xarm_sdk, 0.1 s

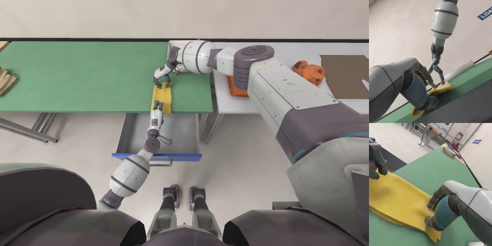R 763 153 826, 0 0 -100, 1 100 0, 26, tips 21 35 153, 30 81 154, 6 81 154. L 558 152 832, 85 -1 -53, -53 0 -85, 44, tips 22 -26 153, 30 -89 155, 6 -91 155. Base. Head 0 63. Camera 110 0 1514, 46 0 -89, 0 -100 0
right.set_servo_cartesian([763.3, 153.5, 825.9, 179.8, 0.0, 179.5])
right.set_gripper_position(183)
right.move_thumb(21.0, 35.1, 153.0)
right.move_index(29.8, 81.2, 154.3)
right.move_middle(6.1, 81.1, 154.1)
left.set_servo_cartesian([558.3, 152.3, 831.6, -122.1, 0.0, -90.5])
left.set_gripper_position(315)
left.move_thumb(21.8, -25.7, 153.2)
left.move_index(29.7, -89.2, 154.7)
left.move_middle(5.7, -91.2, 154.6)
base.move(0.0, 0.0, 0.0)
head.move(0.0, 62.9)

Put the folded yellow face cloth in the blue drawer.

right.set_servo_cartesian([763.4, 153.3, 824.1, 179.8, -0.1, 179.5])
right.set_gripper_position(184)
right.move_thumb(21.6, 35.6, 152.2)
right.move_index(29.9, 81.6, 154.4)
right.move_middle(6.0, 81.4, 154.3)
left.set_servo_cartesian([558.5, 152.3, 836.8, -121.3, -0.1, -90.5])
left.set_gripper_position(268)
left.move_thumb(21.8, -26.7, 153.2)
left.move_index(29.7, -87.2, 154.7)
left.move_middle(5.7, -88.5, 153.8)
base.move(0.1, 0.0, 0.0)
